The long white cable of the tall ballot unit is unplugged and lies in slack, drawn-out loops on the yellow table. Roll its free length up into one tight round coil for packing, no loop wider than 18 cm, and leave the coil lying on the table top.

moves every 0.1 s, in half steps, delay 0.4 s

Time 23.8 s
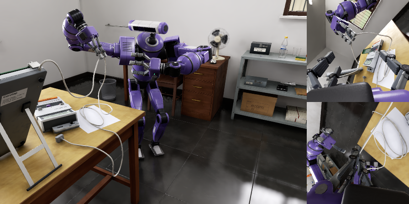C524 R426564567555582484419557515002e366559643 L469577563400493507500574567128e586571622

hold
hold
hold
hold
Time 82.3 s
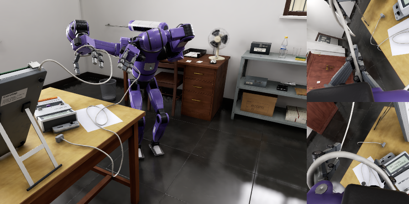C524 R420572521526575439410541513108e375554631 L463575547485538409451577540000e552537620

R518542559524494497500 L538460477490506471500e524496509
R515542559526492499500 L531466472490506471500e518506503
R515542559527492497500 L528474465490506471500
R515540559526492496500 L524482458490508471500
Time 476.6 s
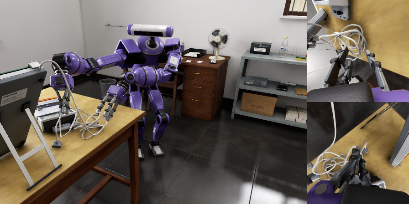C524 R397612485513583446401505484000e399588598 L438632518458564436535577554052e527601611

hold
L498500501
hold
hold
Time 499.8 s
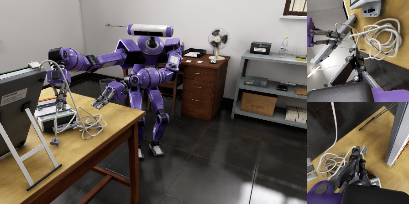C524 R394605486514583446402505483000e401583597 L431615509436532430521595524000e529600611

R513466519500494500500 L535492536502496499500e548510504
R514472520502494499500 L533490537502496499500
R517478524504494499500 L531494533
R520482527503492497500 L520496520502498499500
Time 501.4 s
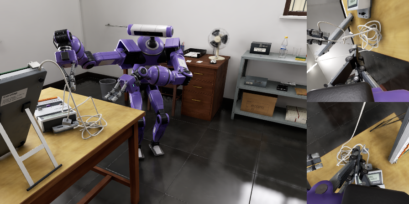C524 R404587500522585452405507470000e394579602 L445612525441535427522594527000e552608612

hold
hold
hold
hold
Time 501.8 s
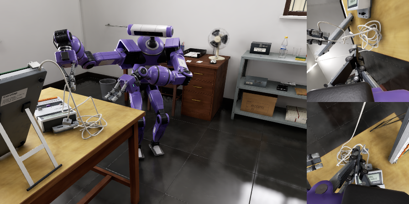C524 R404587500522585452405508470000e394579602 L445612525441535427522594527000e552608612

hold
hold
hold
hold
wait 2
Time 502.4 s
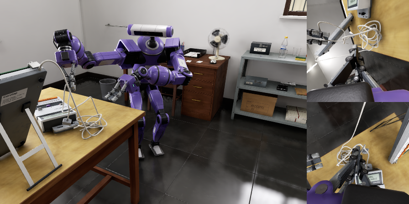C524 R404587500522585452405508470000e394579602 L445612525441535427522594527000e552608612

hold
hold
hold
hold
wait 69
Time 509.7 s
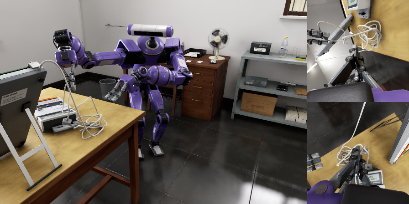C524 R404587500522585452405508470000e394579602 L445612525441535427522594527000e552608612

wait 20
R489516493503506490500
R480532486503512480500
R474540482504512477500
R474540482502514478500
R477536483502514478500
R476536486505514479500
R478534487502514478500
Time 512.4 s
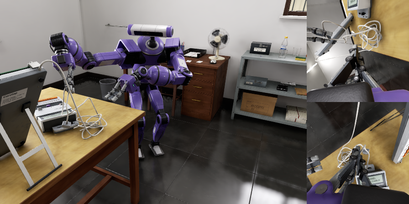C524 R401592498527583452405517476000e394580601 L445612525441535427522594527000e552608612

R483532489502514476500
R487526494502514476500
R493520498499516475500
R497518503499516473500
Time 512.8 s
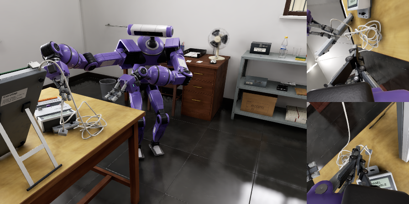C524 R396600494537579451407534486000e397581599 L445612525441535427522594527000e552608612

R500514506499516473500
R503512508499516473500
R503512509498516471500
R502512510498514471500
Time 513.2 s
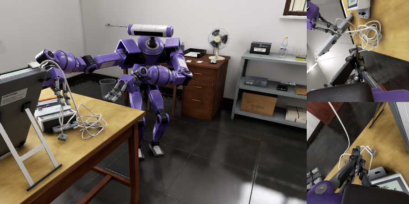C524 R394606493546572447415552497000e395585600 L445612525441535427522594527000e552608612

R501512508497512474500
R501508504498508484500
hold
hold
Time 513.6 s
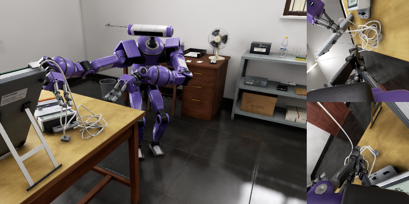C524 R394608495553561440428569506000e388596607 L445612525441535427522594527000e552608612

hold
R500500500
hold
hold
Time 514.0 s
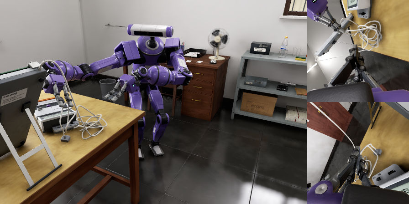C524 R394610496555555437435576509000e385602611 L445612525441535427522594527000e552609612

hold
hold
hold
hold
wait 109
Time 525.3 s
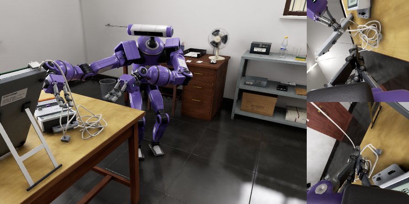C524 R394610496556555437435576509000e385602611 L445612525441535427522594527000e552609612

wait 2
R501484502499492509500
R503468503499484520500
R504460505497482527500
R504464505497482527500
R502466506497482527500
R504470505496482525500
R508476505494480524500
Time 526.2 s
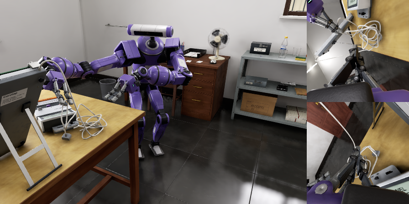C524 R395605496555559441428569503000e387597608 L445612525441535427522594527000e552609612

R508484505491476521500
R511490507490476519500
R513492506490476519500
R514492508490474519500
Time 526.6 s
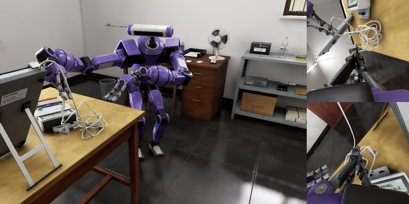C524 R396598498550568447416554489000e390588605 L445612525441535427522594527000e552609612

R514492508490474519500
R511494507488474519500
R513494506488474519500
R514492508489474517500
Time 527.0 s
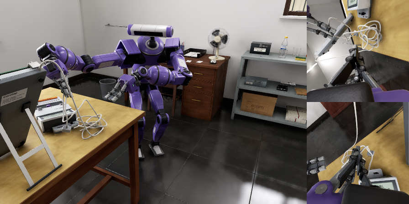C524 R398596499550571450413541472000e392585603 L445612525441535427522594527000e552609612

R514492508491476516500
R506496504493486511500
hold
R500500500
